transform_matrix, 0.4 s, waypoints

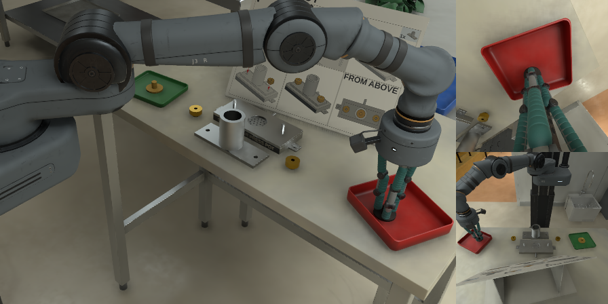R 562 -448 24, 0 0 -100, 0 -100 0, 17. Base. Camera -226 -688 722, 61 50 -61, 66 -75 4
matrix: 1.000 0.000 0.004 0.562 0.000 -1.000 -0.004 -0.448 0.004 0.004 -1.000 0.024; gripper: 0.017
base: 0.000 0.000 0.000

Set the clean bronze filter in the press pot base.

matrix: 1.000 -0.002 0.005 0.562 -0.002 -1.000 -0.003 -0.448 0.005 0.003 -1.000 0.029; gripper: 0.024
